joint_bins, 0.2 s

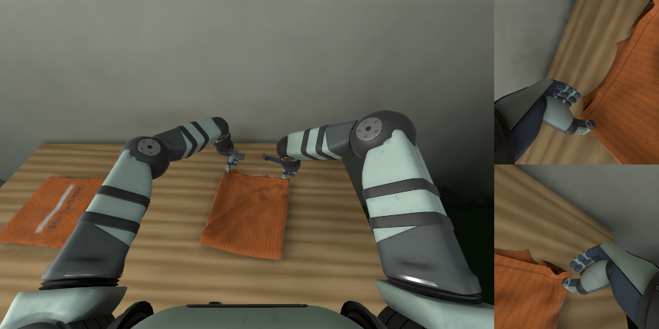R joints 109 7 34 85 49 3 24, 564 -164 60, -13 10 -99, 80 -58 -16, 24, tips 13 21 105, 17 57 106, 4 58 105, -11 57 102. L joints 94 4 57 52 51 -14 -55, 602 66 65, -32 12 -94, -87 34 35, 48, tips 12 -9 104, 18 -70 105, 3 -70 105, -11 -70 102. Torso joints 762. Base. Head 0 52. Camera 131 0 688, 61 0 -79, 0 -100 0

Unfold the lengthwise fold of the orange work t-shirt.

131 131 123 133 112 132 103 59 128 129 128 128 126 128 128 127 128 128 128 128 128 128 128 128 128 128 128 153 128 128 128 128 128 128 128 128 128 128 128 128 128 128 128 128 128 128
